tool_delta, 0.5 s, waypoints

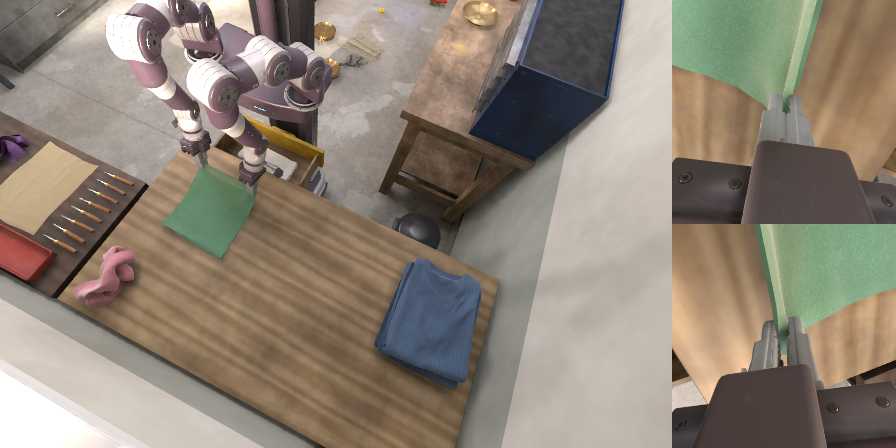R -431 1009 623, -5 95 -30, -43 -29 -85, 11. L -240 1013 522, -20 95 -25, 40 31 86, 5. Base. Camera 1884, 6 93 36, 100 -7 0

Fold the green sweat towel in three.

R499469502506499500496 L500532503494500501499 B501500500
